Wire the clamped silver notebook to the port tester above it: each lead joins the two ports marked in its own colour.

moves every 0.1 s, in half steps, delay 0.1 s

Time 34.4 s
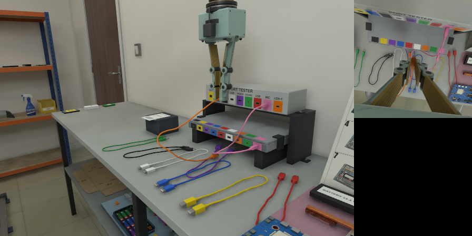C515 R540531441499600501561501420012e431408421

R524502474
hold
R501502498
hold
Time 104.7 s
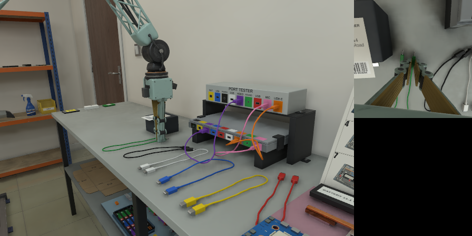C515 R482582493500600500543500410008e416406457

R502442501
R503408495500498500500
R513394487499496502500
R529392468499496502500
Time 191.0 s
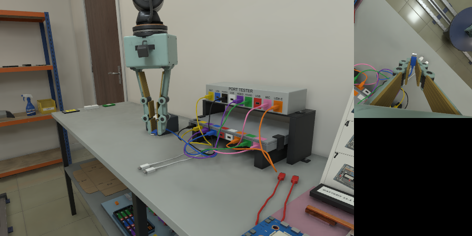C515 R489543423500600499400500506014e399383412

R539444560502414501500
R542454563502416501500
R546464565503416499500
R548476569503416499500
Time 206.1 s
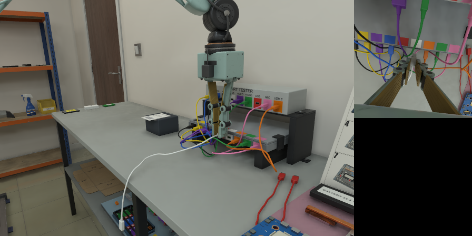C515 R534560440500600500559500420014e435413423

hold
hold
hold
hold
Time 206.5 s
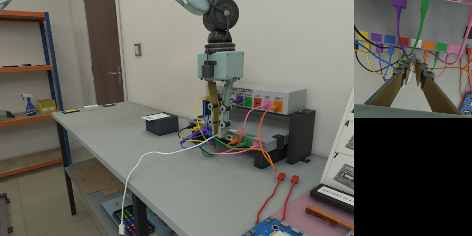C515 R534560440500600500559500420014e435413423

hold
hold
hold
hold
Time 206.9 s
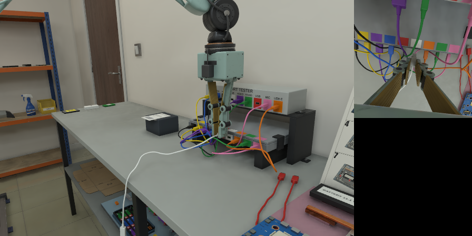C515 R534560440500600500559500420014e435413423

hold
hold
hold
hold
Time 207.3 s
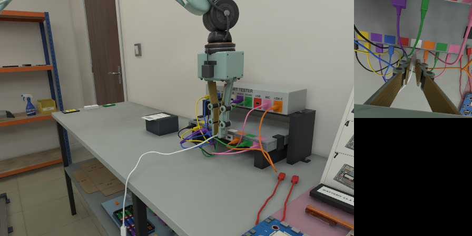C515 R534560440500600500559500420014e435413423

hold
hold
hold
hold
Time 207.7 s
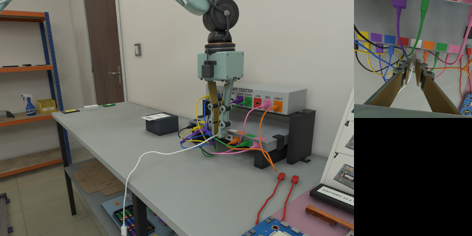C515 R534560440500600500559500420014e435413423

R506498505
R513500509
R512510508
R505520503
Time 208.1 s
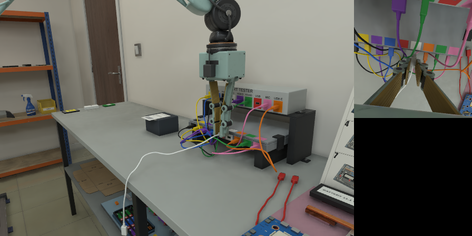C515 R536561442500600500559500420014e437415424

R502522501
R500520500
hold
R500504500
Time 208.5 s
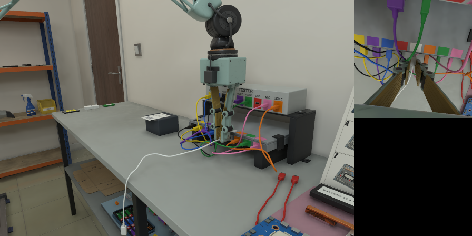C515 R536565442500600500559500420014e438416424

R502500501
R504500502
R506500505
R508500506
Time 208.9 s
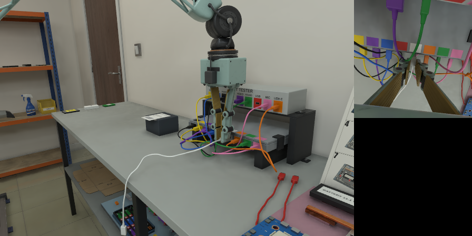C515 R537565442500600500559500420014e439417425

R506500505
hold
hold
R508500506
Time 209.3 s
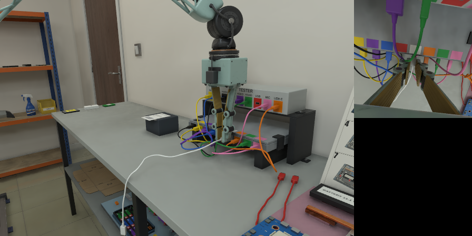C515 R537565443500600500559500420014e439417425

R513500509
R514500512
R514500512
R513500509
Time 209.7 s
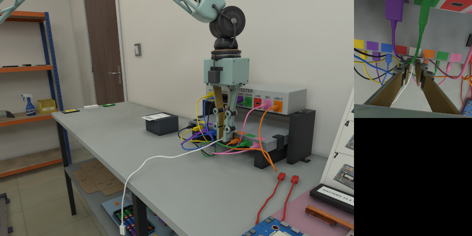C515 R539565443499600499560500420014e441419426

R512500508
R505500503
R498500499
R496500498
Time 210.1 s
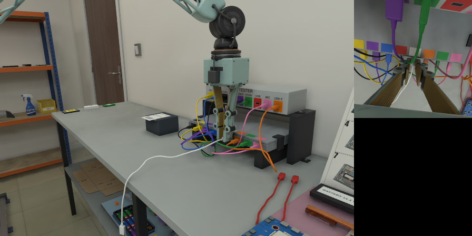C515 R539565443500600500559500420014e440418425

hold
hold
R496500498501500503510
R496500498500500500507
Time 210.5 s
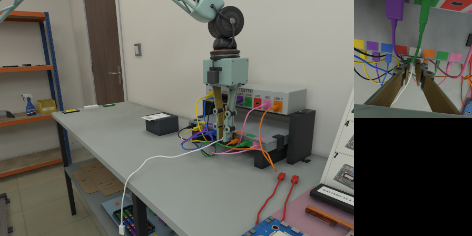C515 R539565443500600500559500419015e440418425

hold
hold
R500486500
R498460499
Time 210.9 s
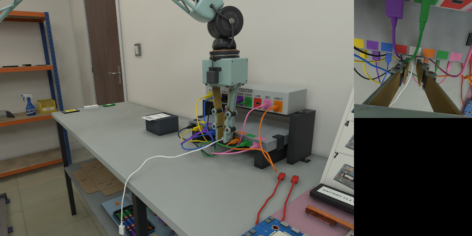C515 R538563443500600500559500419022e439417425

R496428498
R496404496
R486390493
R473386487
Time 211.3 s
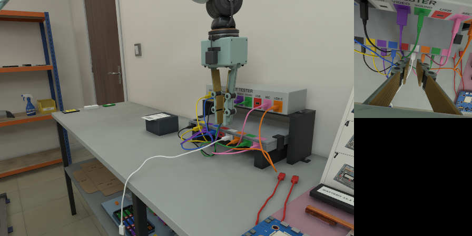C515 R536541442501600500559499419022e431408423

R450408479501496503503
R417446470501492503500
R395482463499488502500
R385496461499486502500
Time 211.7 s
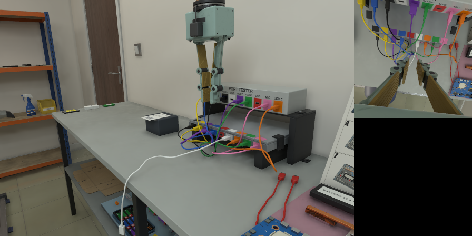C515 R520531436502600500564499423025e415394419

R385512463498484504500
R385526463499484506500
R393544464499484506500
R402560464500484504500
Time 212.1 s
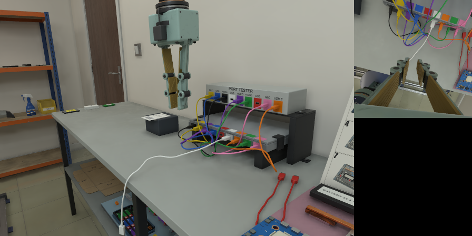C515 R496536428502600501572499431025e399383414

R410576471498484504500
R418586472498484504500
R425584476498486504500
R435576479498488504500
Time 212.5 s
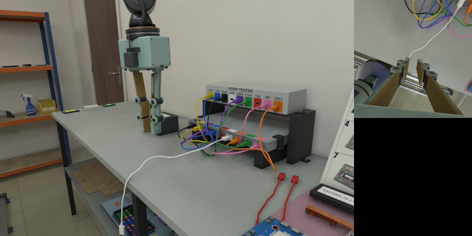C515 R476556421502600501581499441025e397382412

R448560483498492504500
R462542486
R478524491
R490510497
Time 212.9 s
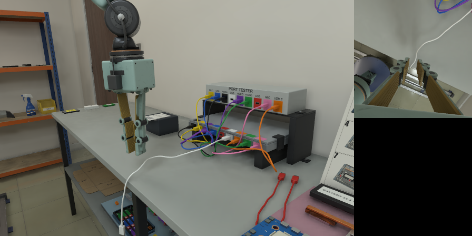C515 R469564418501600500582499443025e400384411

R499502502499498502500
hold
R500500500
R504512496500510500490
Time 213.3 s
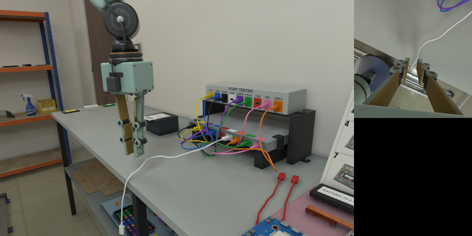C515 R469564419500600500583500444025e400384412

R511532492500524500500
R513548491500526500500
R509548496500516500500
R503542499500506500500
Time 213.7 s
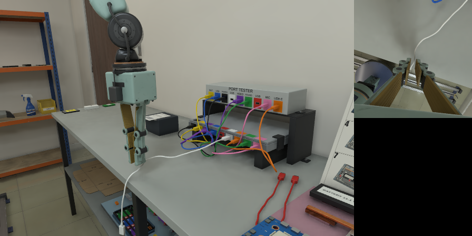C515 R471573417499600500573500432015e408389411

R500536500
R498524499
R500510500
hold
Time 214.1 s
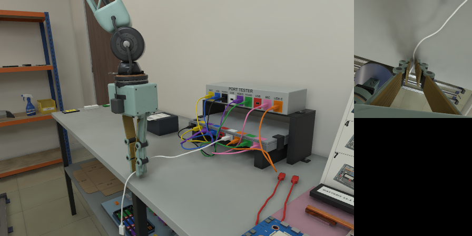C515 R471579417500600500573500431015e413392412

hold
R500500500500500500485
hold
hold
hold
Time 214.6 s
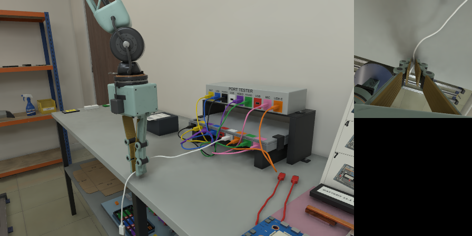C515 R471579417500600500573500431002e413392412

hold
hold
hold
hold
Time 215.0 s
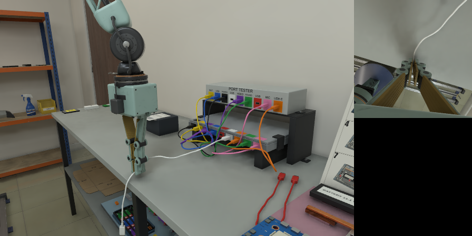C515 R471579417500600500573500431002e413392412

hold
hold
R496472503
R493444505
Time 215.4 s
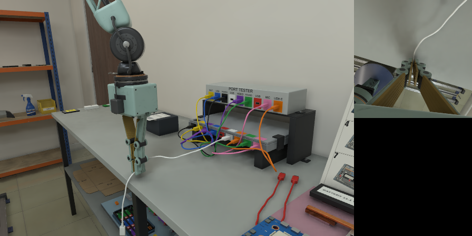C515 R471577417500600500573500431002e411390412

R491424509
R497422510
R504420511
R513422513
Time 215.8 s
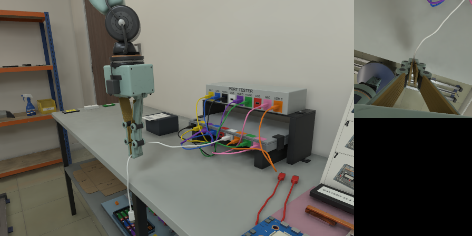C515 R470561419501600500573499431002e397382412

R518424513
R519424512
R519432512
R514444512
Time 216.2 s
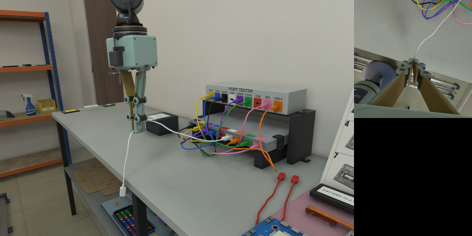C515 R473545422500600500573500431002e388378412

R508468506
R504490502
hold
hold
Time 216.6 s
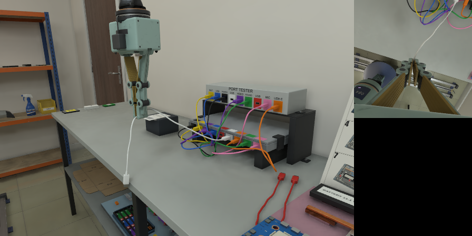C515 R475539423500600500573500431002e387377412

hold
R503482499
R508466497
R512464495
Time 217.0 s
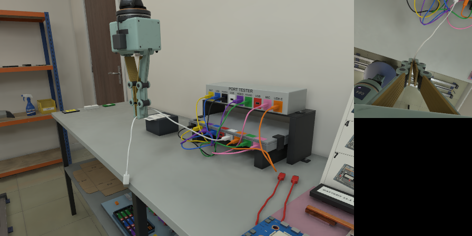C515 R475536423500600500573500431002e385376412

R518474496
R523484494
R530494490500496500500
R540500487500492500500
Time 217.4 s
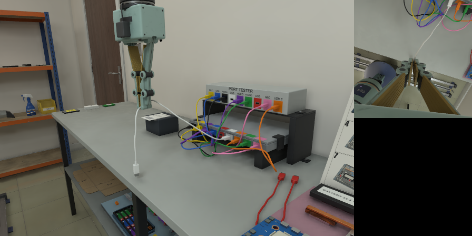C515 R480531422499600500573500432002e387377411

R553502484501490498500
R560502483499488497500
R563502482499486497500
R560502483499484497500
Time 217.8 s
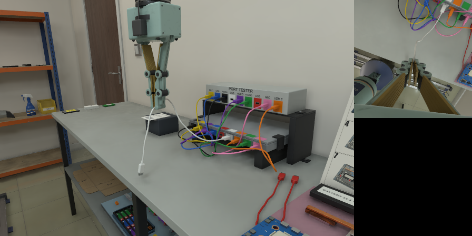C515 R491531418499600500578501438002e396381409

R555502485499484497500
R541502489499486497500
R528504494499490497500
R510510503498494495500
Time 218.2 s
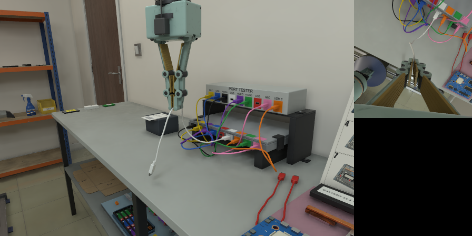C515 R502532415499600500585501447002e403385409

R498518513498496495500
R488526519497496492500
R484532523496496491500
R476526530495494488500
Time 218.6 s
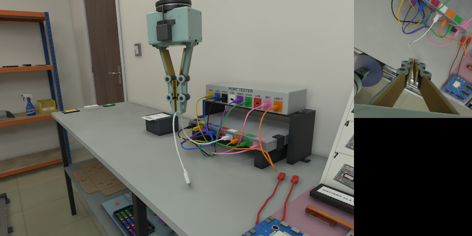C515 R501537418503600498587497450002e402385411

R470524538493490487500
R462524544492488485500
R460526549493488483500
R456532547493486483500
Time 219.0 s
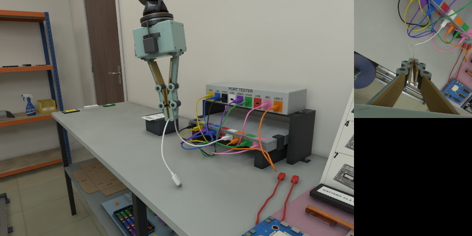C515 R494543427514599493589484457002e394381418

R458540544493486483500
R466540537494488486500
R472534529497488487500
R475536523498490490500
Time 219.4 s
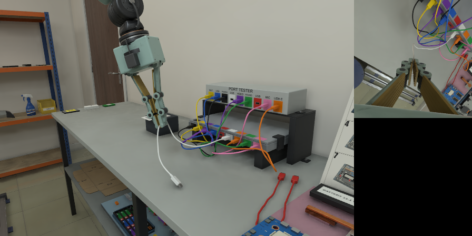C515 R486551436528595489590470468002e390380424

R479532521498492490500
R484530514497492492500
R487526509498492495500
R488526510498494495500
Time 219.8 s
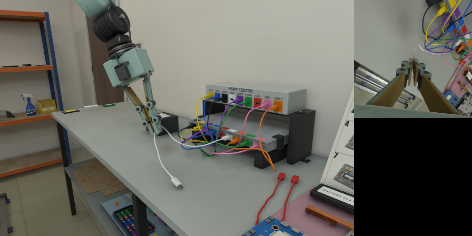C515 R481558440536593490589463475002e391381428

R488526510498494495500
R489526508498494495500
R492524507500494496500
R492524507500494496500
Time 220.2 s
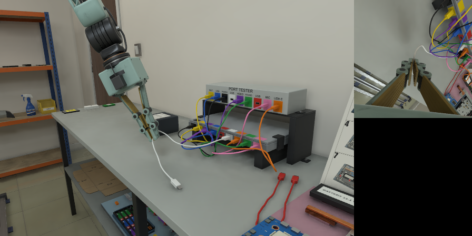C515 R479564442540591491589459480002e393383431

R490524506498494495500
R490526506498494495500
R492528507498494495500
R493532505500494496500
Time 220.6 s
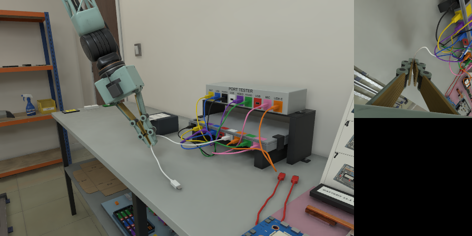C515 R477570443544589491588455484002e397385434

R493536505500494496500
R494542504500492496500
R496532504500494496500
R498512504501498498500
